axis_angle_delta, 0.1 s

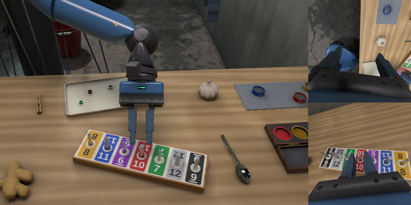R 592 -305 62, 44 -68 -59, -84 -54 0, 25. L 559 90 196, 8 -2 -100, 48 -87 6, 94. Camera 805 -637 546, -35 63 -69, 85 52 4

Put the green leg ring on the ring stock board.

right position: -4.0 1.4 1.9; rotation: -0.08 0.07 0.99 0.5
left position: -0.1 0.0 0.0; rotation: -0.11 -0.99 -0.07 0.1
